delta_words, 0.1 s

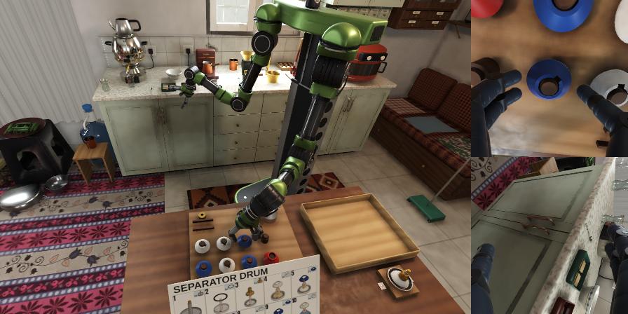R -360 751 1511, -74 62 26, -59 -79 20, 126, tips 0 -75 146, 12 74 147, -12 74 147. L 87 852 534, 0 100 0, -97 0 -23, 64, tips 0 41 145, 12 -40 147, -12 -40 146. Base. Camera 902, 4 64 77, 100 -6 0

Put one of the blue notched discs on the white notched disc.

R right 0i500500500m500500500 L left 1 down 17 tipaway 0t500500500i500499500m500500500 B500500500
